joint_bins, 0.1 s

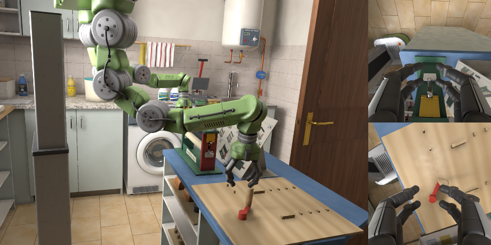R joints 37 -2 47 61 139 136 122, 455 -425 123, 8 15 -99, 89 -46 0, 40, tips 18 -28 147, 18 28 147, -18 28 146, -18 -28 147. L joints 17 17 57 15 155 120 -65, 574 281 136, -5 -30 -95, 99 -13 -1, 26, tips 19 20 147, 18 -21 147, -18 -21 147, -18 21 147. Torso joints 819. Base. Camera -118 -1154 524, 42 88 -23, 91 -42 6

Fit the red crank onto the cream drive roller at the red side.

131 131 124 122 135 117 133 81 128 128 128 128 128 128 128 128 128 128 128 128 128 128 125 133 126 131 127 52 128 128 128 128 128 128 128 128 128 128 128 128 128 128 128 128
